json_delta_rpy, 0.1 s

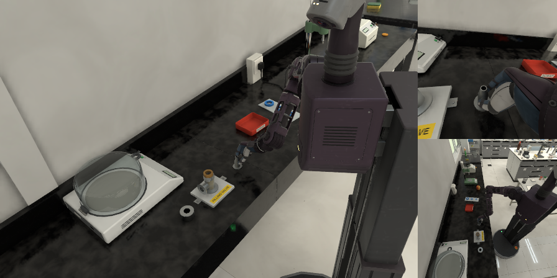R 334 -334 58, 48 27 -83, 50 -87 0, 8, tips 13 25 104, 13 54 105, 5 38 52, -9 35 47, -18 35 43. Base. Camera 169 693 970, 21 -77 -60, -98 -18 -10

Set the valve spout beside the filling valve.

{"arm": {"position": {"x": -0.2, "y": -0.1, "z": -5.1}, "grip": 0.00}}
